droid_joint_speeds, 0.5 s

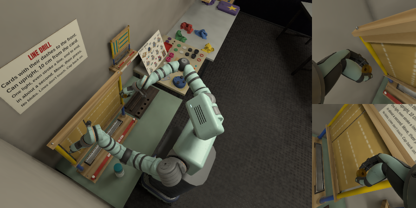R joints 85 57 -79 107 70 -51 56, 528 -72 476, 26 4 -96, 72 65 22, 21, tips 13 21 104, 20 54 105, 5 55 105. L joints 51 8 23 107 32 -158 101, 502 373 532, 23 -5 -97, -40 -91 -5, 21, tips 12 -21 104, 20 -55 105, 6 -56 105. Torso joints 449. Base. Camera 65 466 1481, 21 -51 -84, -85 -52 10

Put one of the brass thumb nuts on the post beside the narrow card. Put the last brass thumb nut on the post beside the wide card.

[0.36, 0.23, 0.09, -0.26, 0.99, -0.12, -0.97, 0.92, 0.000, 0.000, 0.000, 0.000, 0.000, 0.000, 0.000, 0.000, 0.000, 0.63, 0.17, 0.23, -0.70, -0.64, 0.19, 0.18, 0.92, 0.000, 0.000, 0.000, 0.000, 0.000, 0.000, 0.000, 0.000, 0.000, 0.001, 0.000, 0.000, 0.000]
